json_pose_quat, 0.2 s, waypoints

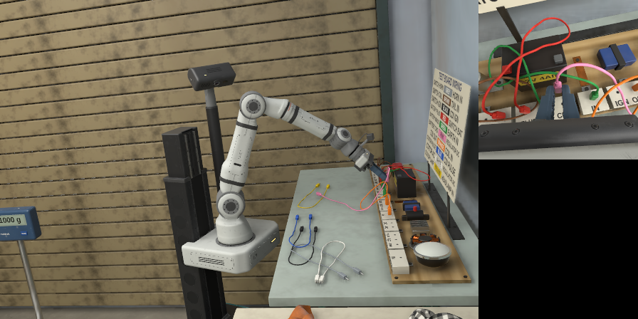R 597 290 920, 68 16 -71, 22 -97 -1, 11. Base. Camera 1146 -1566 1534, -53 81 -25, 85 51 -12
{"arm": {"position": [0.597, 0.290, 0.920], "rotation": [0.048, -0.919, -0.102, -0.377], "gripper": 0.011}, "base": [0.000, 0.000, 0.000]}

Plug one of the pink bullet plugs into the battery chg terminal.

{"arm": {"position": [0.594, 0.288, 0.901], "rotation": [0.048, -0.919, -0.104, -0.377], "gripper": 0.000}}
